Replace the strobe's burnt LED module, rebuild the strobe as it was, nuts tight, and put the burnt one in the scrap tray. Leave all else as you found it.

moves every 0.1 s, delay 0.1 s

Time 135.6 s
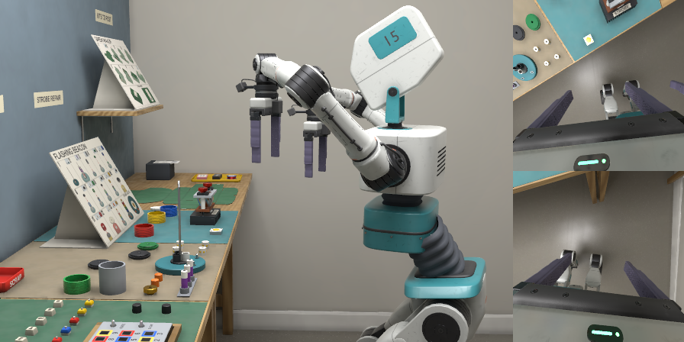C509 R548580766500600500540500592128e595524824 L506558699500600500540500592128e530505629

hold
B502500504
B508500516
B517500531
B525501545
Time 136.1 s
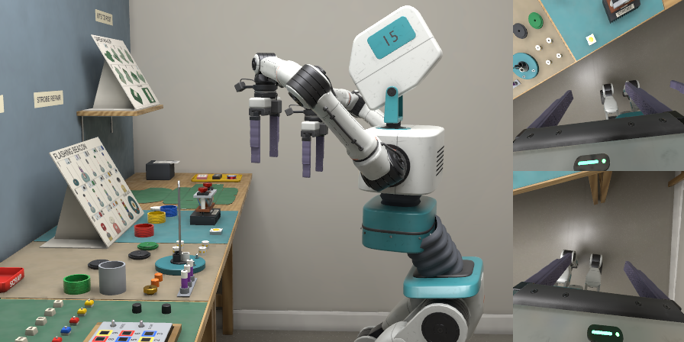C509 R542579764500600500536500593128e586524824 L504558695500600500535500593128e530505626

L499501499 B531502557
R499500499 B535502565
B537502569
B537502569
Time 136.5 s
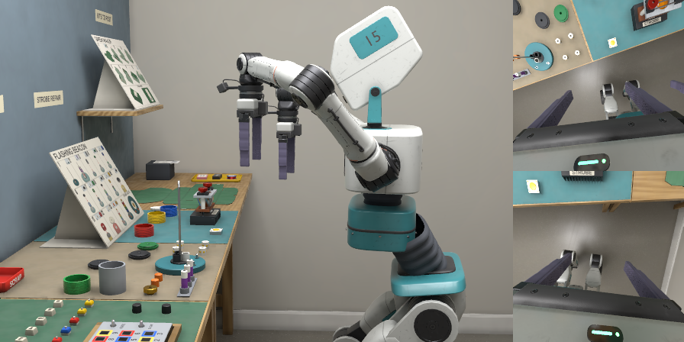C509 R520579755500600500520500598128e559524822 L494558680500600500520500598128e532505618

B535503566
B531502559
B526501549
B519501537
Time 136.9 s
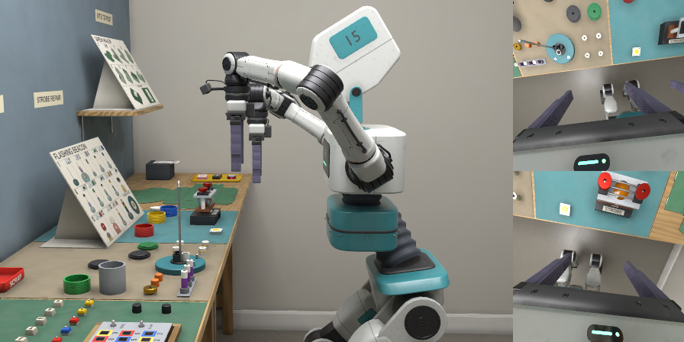C509 R498580740500600500500500600128e521524813 L487558661500600500500500600128e536505607

B511501522
hold
R501500501 L500499501
hold
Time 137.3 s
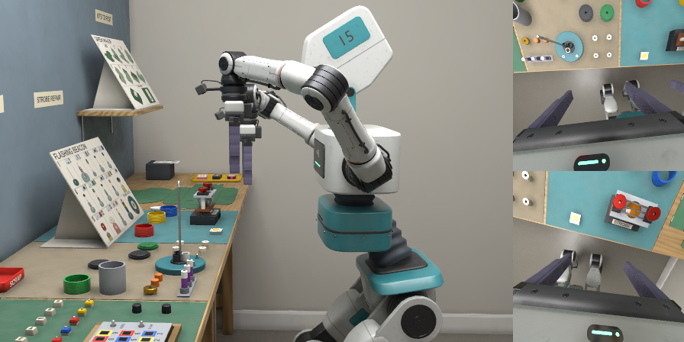C509 R492580735500600500495500600128e507524807 L485558655500600500494500600128e538505603

hold
R500500500
hold
hold
R498500502500510500460
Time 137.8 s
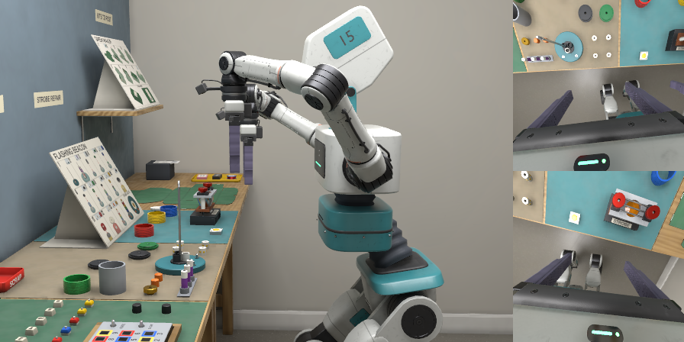C509 R492580735500600500495500600128e508524808 L485558656500600500495500600128e538505604

R495500504500521500460
R492500506500534500460
R490500508500544500500e508492504
R489499509500549500500e509490504
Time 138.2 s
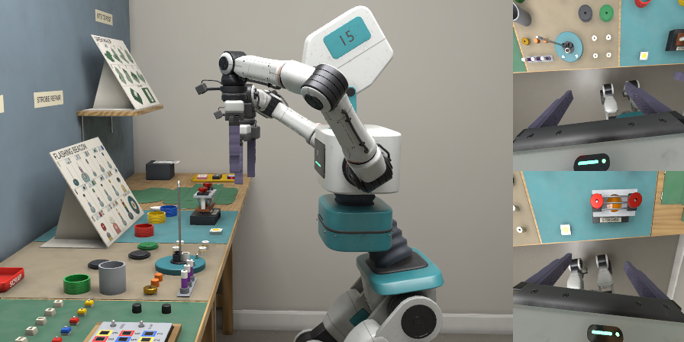C509 R489580738500600500543500590128e510523809 L485558656500600500495500600128e538505604

R488499509500551500500e508491503
R488500509500551500460e508492503
R489500509500551501460
R489499509500552501460
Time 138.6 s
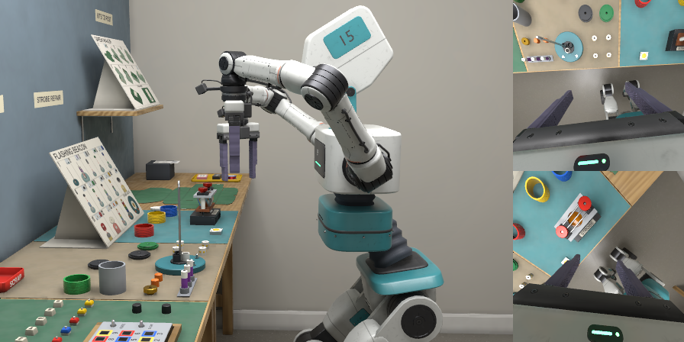C509 R484579741500600500590500543088e513520810 L485558656500600500495500600128e538505604

R488499510500552500461
R488499509500552500500e507491500
R489500509500552500500e508489499
R489499509500551500500e507491499
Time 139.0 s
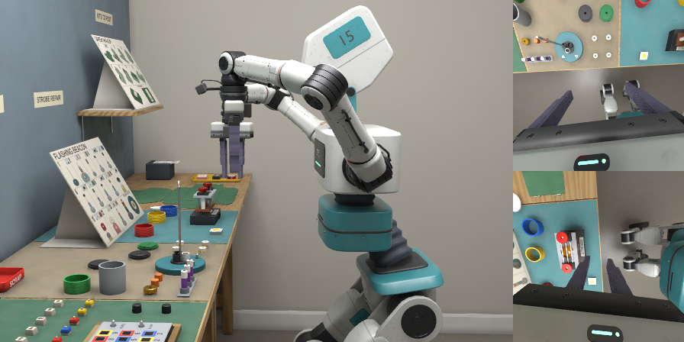C509 R479579745500600500594500465041e516517811 L485558656500600500495500600128e538505604

R488500509500551500500e506492498
R488500509501552500500
R489499509501552500500
R489499509500552501500
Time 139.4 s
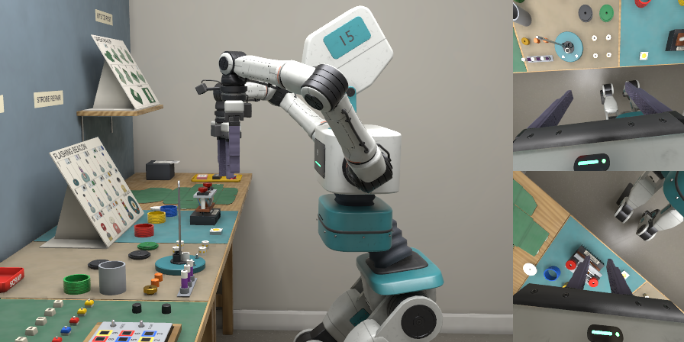C509 R474579750501600500541500409041e518513810 L485558656500600500495500600128e538505604

R488500510500552501500e506490496
R488500510501552500500e504491495
R488499509501552500500e500499498
R489500509500551500500e497505501
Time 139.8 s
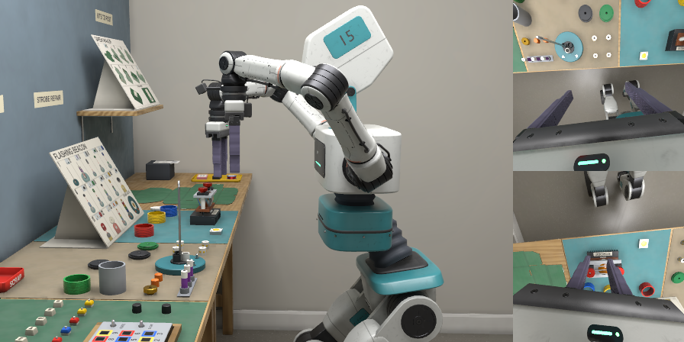C509 R468579754500600500454500411041e520510808 L485558656500600500495500600128e538505604

R489500509500551500500e497504501
R488499509500552500500e496505501
R488500509501552500500e497503500
R489500509501550500500e496504501
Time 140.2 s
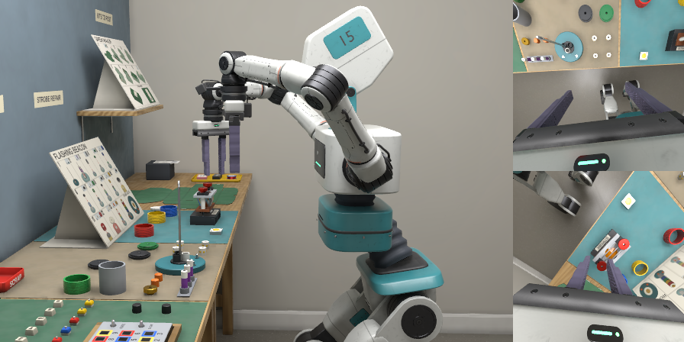C509 R463579758501600500404500471041e519512809 L485558656500600500495500600128e538505604

R490499508501546500500e497503500
R492500507500536500500e500499498
R495500504500525500500e501497498
R497499502500513501500
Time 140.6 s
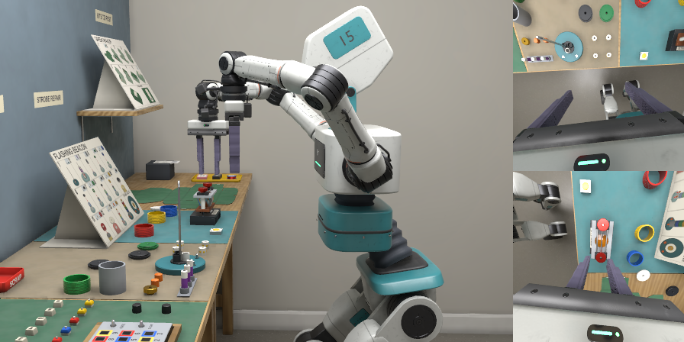C509 R460579761501600500403501523041e518512809 L485558656500600500495500600128e538505604

hold
hold
hold
R498510499
R497520499
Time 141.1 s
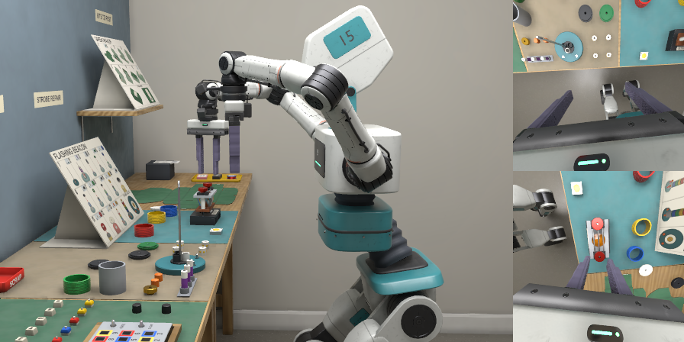C509 R459578761500600500404500529041e518512809 L485558656500600500495500600128e538505604

R498524499
R499521499
R500512500
hold
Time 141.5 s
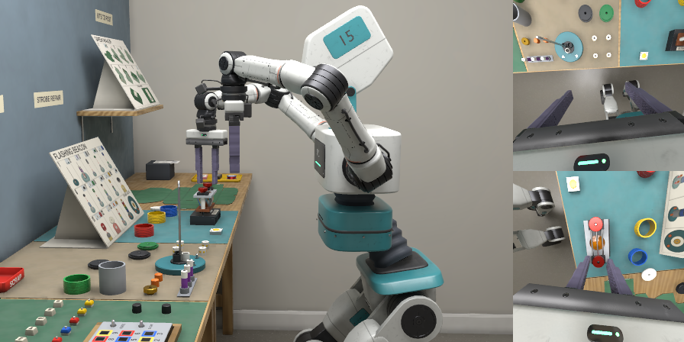C509 R458587761500600500404500529041e516515809 L485558656500600500495500600128e538505604

R500500500
R500500500500500500460
hold
hold
hold
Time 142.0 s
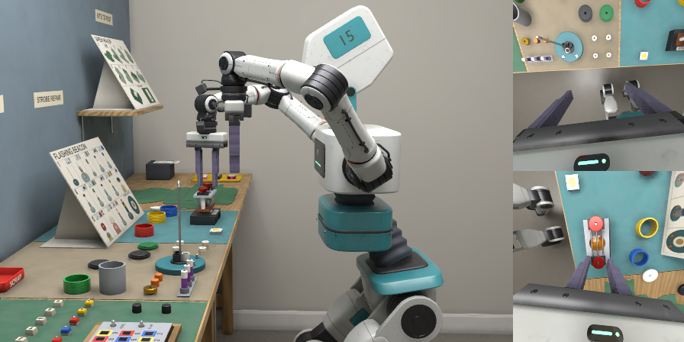C509 R459589761500600500404500529041e516515809 L485558656500600500495500600128e538505604

hold
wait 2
R500502500
R500505500500498500500
R500505500500488500500
